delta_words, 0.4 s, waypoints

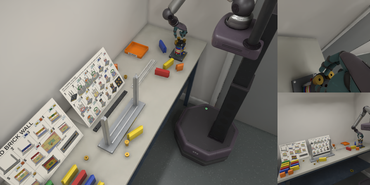R 302 1093 1488, 0 100 0, 96 0 28, 30, tips 15 24 124, 24 69 125, 6 70 126, -10 40 66, -21 39 60. Base. Camera 1258, 0 76 65, 100 0 0

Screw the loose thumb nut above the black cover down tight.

R right 0 ccw 64 close 1t499500500i500500500m500500500r500500500l500500500 B500500500
